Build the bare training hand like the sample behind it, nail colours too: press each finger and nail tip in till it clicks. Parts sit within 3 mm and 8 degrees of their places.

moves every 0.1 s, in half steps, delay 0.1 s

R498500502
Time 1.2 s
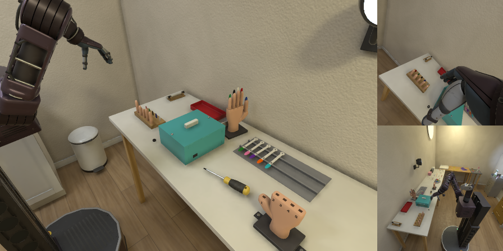C534 R400564468500600500570500572081t513490603i518589604m503590605r489590602l476588586e414510390

Rm500499500
Ri498500500m500484499r500491501l500498501
Ri496500500m500463488r500464495l502480506
Ri496500500m501453468r502446473l505455497
Ri497500500m502464463r502456456l506448473
Rm502483472l504466460
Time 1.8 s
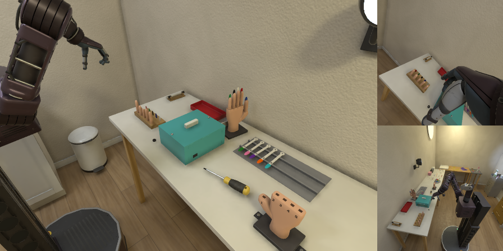C534 R400564468500600500570500572063t513490603i514589604m504541578r491537578l480544583e414510390

hold
Rm500498494l500500487
Rm500500496r500500498l501500498
R498494502r500500498l500500498
R498482502e500484498
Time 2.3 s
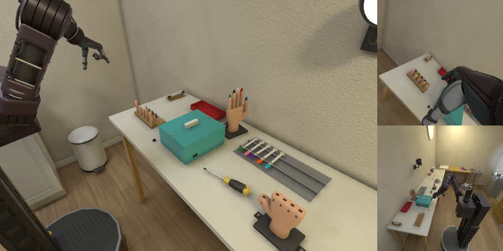C534 R400563468500600500570500572061t513489603i513589604m505537562r491533558l482532551e414510390

R498466500r500500498e500466498
R498452502e500456498
R498446502e498456498
R498452502r500500499e500458498
R498460500e500458500
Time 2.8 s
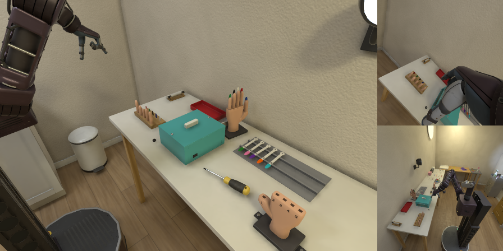C534 R400552468500600500570500572061t513489603i513589604m505537562r491533557l482532550e413500390

R498458502r500501499e500458500
R498458502e500458500
R498460502e502460500
R498470502e502460500
R498482502e502472502
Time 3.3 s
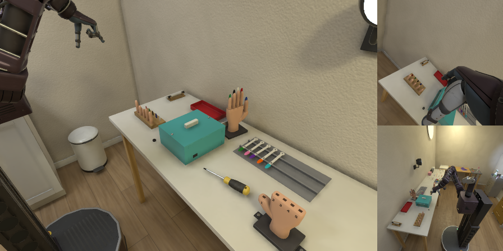C534 R400542468500600500570500572061t513489603i513589604m505537562r491534556l482532550e413489390

hold
hold
hold
hold
hold
B503498501
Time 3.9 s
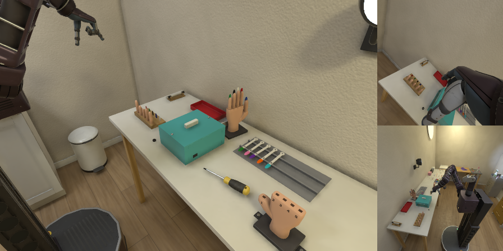C534 R400541468500600500570500572061t513489603i513589604m505537562r491534556l482532550e414488390

B511492503
B521485506
B531479510
B539474512
B545470514
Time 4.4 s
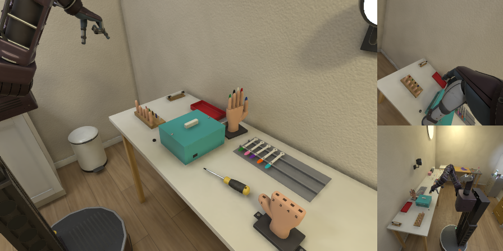C534 R410541472500600500568500573061t513489603i513589604m505537562r491534556l482532550e429488396

B549467515
B552465516
B554464516
B552465516
B549466515
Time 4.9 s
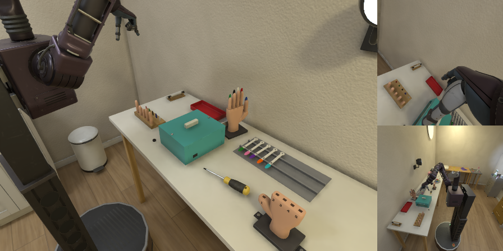C534 R440541484500600500564500577061t513489603i513589604m505537562r491534556l482532550e463488410

B543471513
B537475512
B529480509
B520486506
B510493503
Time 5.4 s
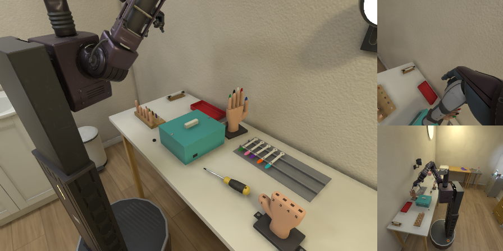C534 R462541496499600500560500580061t513489603i513589604m505537562r491534556l482532550e484487420

hold
hold
hold
hold
hold
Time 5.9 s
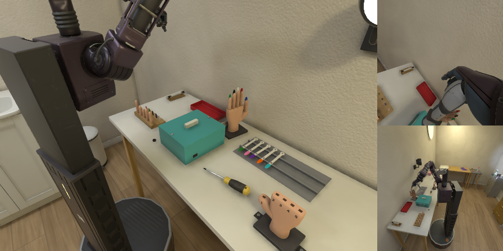C534 R461541496500600500560500580061t513489603i513589604m505537562r491534556l482532550e485488420

hold
hold
hold
hold
hold
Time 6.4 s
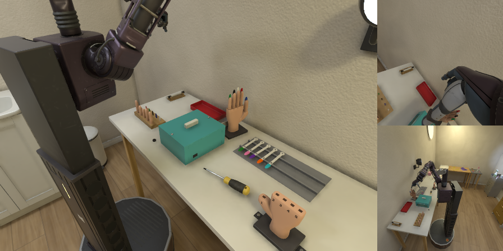C534 R462541496500600500560500580061t513489603i513589604m505537562r491534556l482532550e485488420

R492510504500490500500t500506501i500494501
R487520506499476497500t500512501i500489501
R477538511498458495500t500513501i500485501
R470552515498444495500t500512500i500488500
R464558517498436495500t500506501i500493501
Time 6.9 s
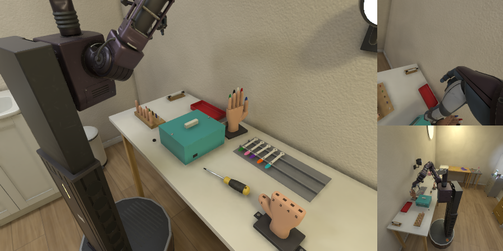C534 R459547497502600499541500591042t513501605i513576605m505537562r491534556l482532550e490492423

R464560517498432495500t501525497i501476497m500500498r500500498l501501498e531538525
R465560516500434494500t500510500i500491500m500500499r500500499l501500499e528538529
R465560516502434494500t502526494i502477494m500500498r500500498l500501498e527542532
R465560516502434494500t499489501i499513501m500500501r500500501l500500501
R465562516502434494500
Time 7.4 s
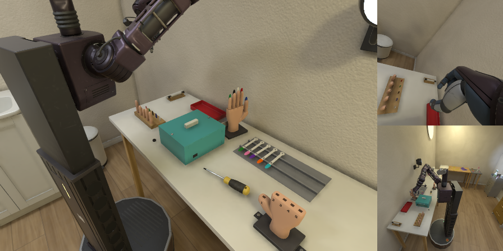C534 R450563502508600502481500598007t514525603i514553603m505537561r491534554l482533549e497503432

R465560516502434494500t499483502
R467560516504434495500
R465562516504434495500e510550544
R466562514504434495500e505552546
R466562514506432496500e507562547
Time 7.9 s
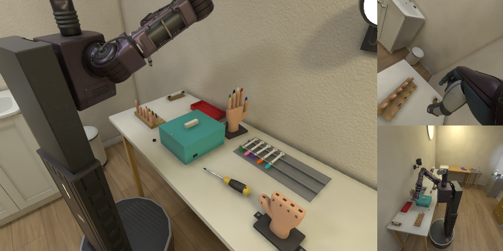C534 R442579506510599509429500570033t513508605i512571605m505537562r491534555l482533550e501516444

R467562516508432496500e507574547
R467564516508432496500e503584547
R468564514507434498500e497586546
R468562514507434498500
R468564514507432498500
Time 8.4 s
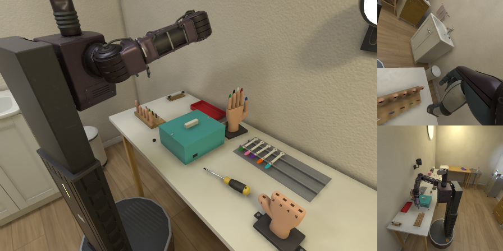C534 R432597511502598520401500511033t513508605i512571605m505537562r491534555l482533550e500538457

R468566514508432501500
R467568516508432501500
R469568517508436501500e455566546
R470566515506440502500
R475560511506450502500
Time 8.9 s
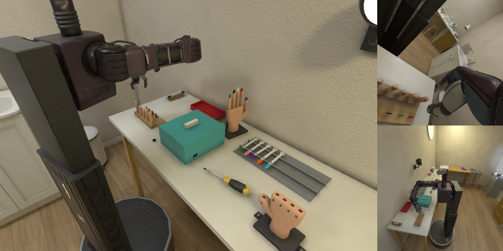C534 R425614514489597523409500458033t513508605i512571605m505537562r491534555l482533550e490558469

R480550508506462502500
R490536505504478501500
R496522501
R498510499501500498500
hold
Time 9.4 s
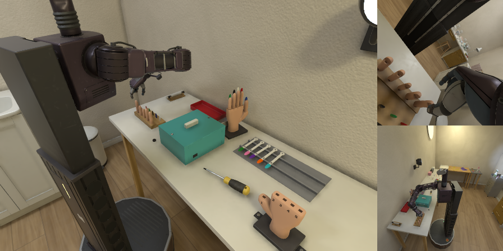C534 R422624516482596521422499438033t513508605i512571605m505537562r491534555l482533550e484565472

hold
hold
hold
hold
R498498499
R496498499
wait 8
R499522497t500506500i500495500
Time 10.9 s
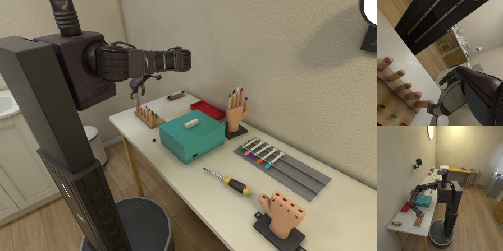C534 R422624516483596522421500438033t513508605i512571605m505537562r491534555l482533550e484565472

R499548496e492522499
R499564496t500506500
R501564498t500505500i500495500
R500556500i500495500
R498546499t500504500i500494500
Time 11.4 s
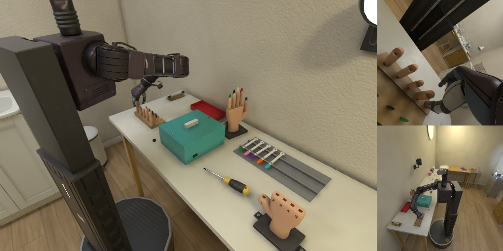C534 R422638515483596521421500438022t513516605i512563606m505537562r491534555l482533550e481574472

R498530499t500505500i500494500
R498518499t500505500i500494500
Rt500505500i500494500
Rt500505500i501494500
Rt500505500i501494500
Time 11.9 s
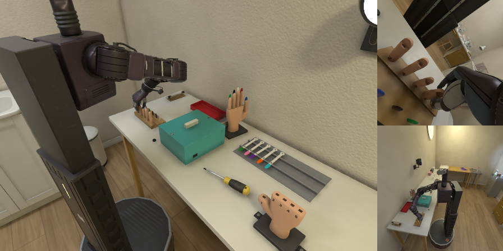C534 R422643515483596522421500438011t513522605i513555606m505537562r491534555l482533550e479577471

Rt500505500i501494500
Rt500503499i500496499
Rt500508497i500493497m500500499r500500499l500500499
Rt501509497i501492497m500500497r500500497l500500498
R498492499t500510497i501491497l501500498
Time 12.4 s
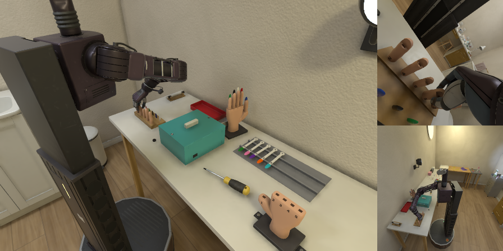C534 R422643515483596522421500438008t513524604i513552605m505537561r492534554l482533549e479576471

R498484499m500500497l501500498
R498470499m500500497r500500498l501500498
R498458499t501509498r500500498e514470503
R498444499e515462505
R498434499m500500497r500500498l500500498e515458505
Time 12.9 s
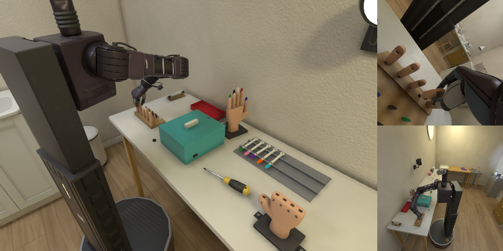C534 R422632515483596522421500438008t513524604i513552605m506537557r492534551l483533546e482571472

R498430499e516458501
R498432499e515460501
R496454499
R498482499r500501499l500501499
hold
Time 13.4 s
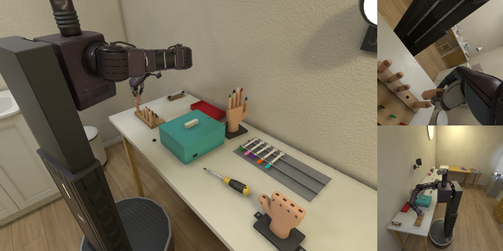C534 R422621515483596522421500438008t513524604i513552605m506537554r492534549l482534544e485563472

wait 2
Rr500501499l500501500
hold
R503498499500502500500
R511496498500506500500
R523494495500510500500
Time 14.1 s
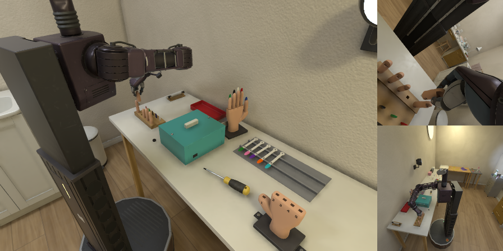C534 R423621515483596522420500440008t513524604i513552605m506537554r492535548l482535544e486563471

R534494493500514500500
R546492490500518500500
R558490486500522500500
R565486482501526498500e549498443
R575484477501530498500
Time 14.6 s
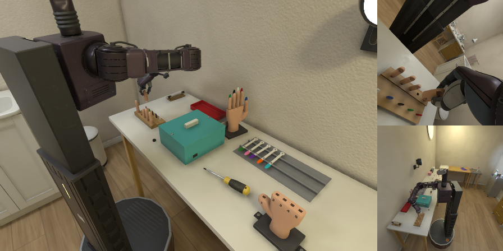C534 R437618512487596525411500455008t513524604i513552605m506537554r492535548l482535544e497562461

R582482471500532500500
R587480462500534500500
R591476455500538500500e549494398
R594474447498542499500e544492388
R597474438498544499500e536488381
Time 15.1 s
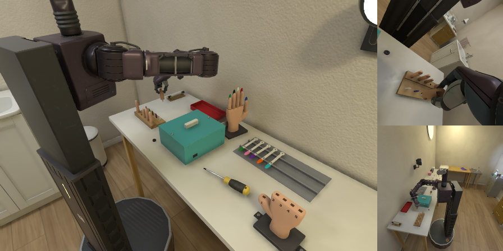C534 R464612500498596527400500492000t513530603i514546604m506537554r492535548l482535544e510559436

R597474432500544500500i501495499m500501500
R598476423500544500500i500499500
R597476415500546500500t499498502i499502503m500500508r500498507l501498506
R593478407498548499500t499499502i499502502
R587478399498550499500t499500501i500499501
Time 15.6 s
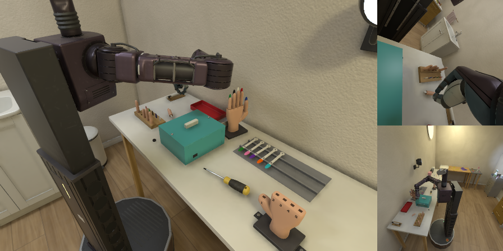C534 R491606478509596526406500534000t513531604i514546606m506537561r492533554l482533549e513555400

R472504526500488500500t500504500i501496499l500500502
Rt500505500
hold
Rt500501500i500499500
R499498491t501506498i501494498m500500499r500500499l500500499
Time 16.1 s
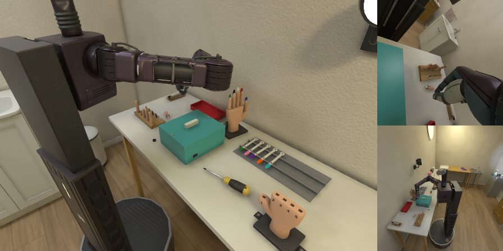C534 R485607484506596527403500524000t513534605i514544605m506537562r492534555l482533550e513556404

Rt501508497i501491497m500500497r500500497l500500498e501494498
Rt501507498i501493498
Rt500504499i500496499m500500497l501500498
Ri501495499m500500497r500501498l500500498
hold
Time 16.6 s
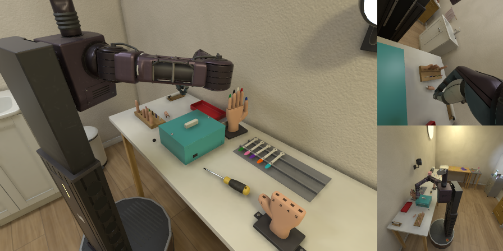C534 R485607484506596527403499524000t512534605i514543606m506537558r492534552l482533547e513556404

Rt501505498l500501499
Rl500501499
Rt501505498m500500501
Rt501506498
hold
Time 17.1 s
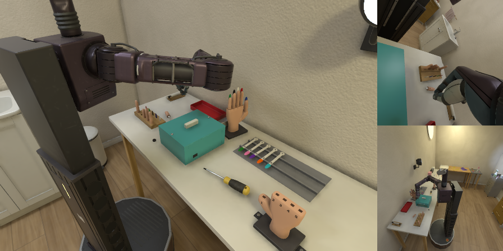C534 R485607484506596527403499524000t512533605i515542605m506537558r492534551l482534546e513556404

B500500501
Rt501505498m500500499 B503499510
B508497524
Ri501497499 B513495540
B517493553
Rt500505498 B521492563
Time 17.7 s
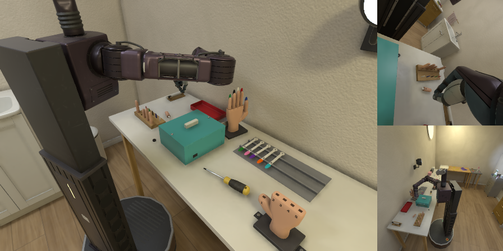C534 R482607496503596528401500513000t512533604i515541605m506537557r492534551l482534546e519556420

Ri500498499 B523492568
B523492570
B522493566
Rt500504499i500500499m500500501l500500501 B520493560
Rr500500501 B516494550
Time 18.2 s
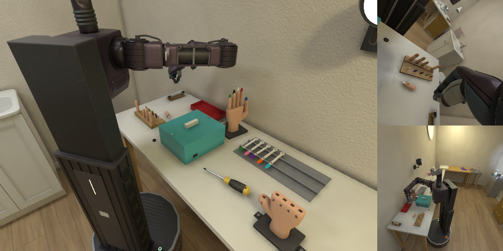C534 R470607526496596527401499486000t512532604i515541605m506537557r492534551l482534546e526556460

B512495537
Ri500501500m500500501l501499501 B507498521
hold
Rm500500501r500500501
hold
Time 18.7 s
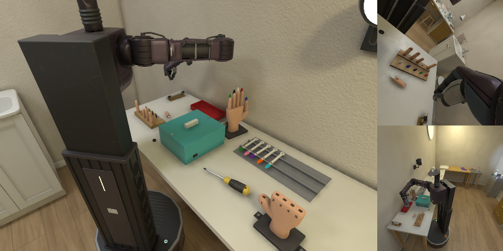C534 R467607531494596527402500481000t512532604i515541605m506537559r492534552l482533548e526556472

hold
hold
hold
hold
hold
R497502497499500499500t500504498
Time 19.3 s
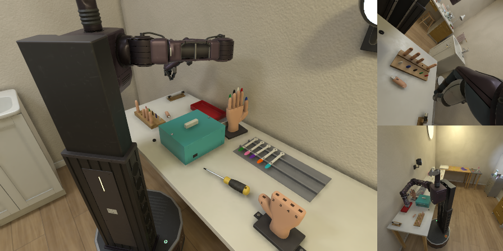C534 R467607531494596527402499481000t512532604i515541605m506537559r492534553l482533548e526556471

R493518496490498499500t500501499i500504501m500500501
R489534492482494496500t500491500i499514502m500500502r500500501l500500501
R483546489473492493500t500482500i498524502m500500503r500500502
R481552488472492492500t500481500i498524500l500500502
R481554488472492492500i499516499
